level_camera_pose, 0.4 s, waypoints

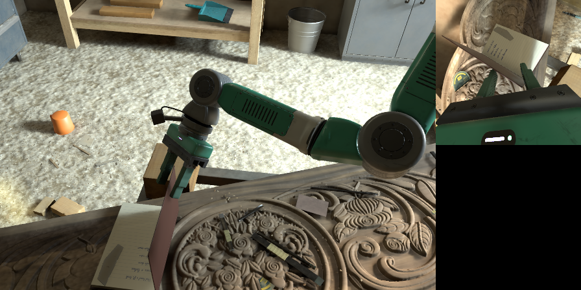R -96 628 558, -40 79 -46, -57 18 80, 50. Camera 1476, 1 67 74, 100 -1 0
R476657390460579454443518580050

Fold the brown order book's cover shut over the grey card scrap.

R464662394469578446460541582050
